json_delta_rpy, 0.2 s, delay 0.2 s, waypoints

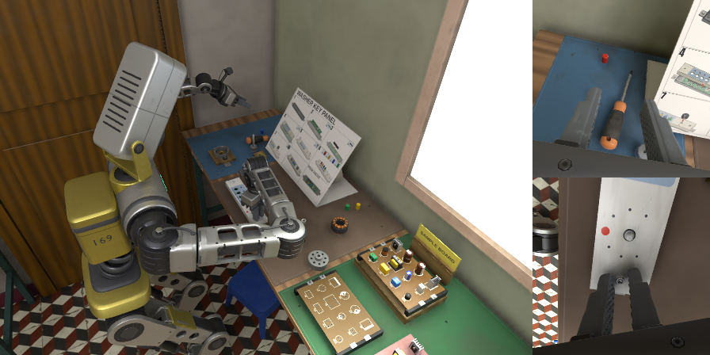R 392 -8 40, 0 -1 -100, 92 40 0, 16. L 559 458 200, 81 1 -59, 1 -100 -1, 40. Base. Camera 27 -795 932, 34 69 -64, 90 -45 0

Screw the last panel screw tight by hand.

{"right": {"position": {"x": 0.0, "y": -0.1, "z": -0.1}, "rotation": {"roll": -0.1, "pitch": 0.1, "yaw": -14.7}, "grip": 0.01}, "left": {"position": {"x": -0.3, "y": -0.5, "z": 0.9}}}
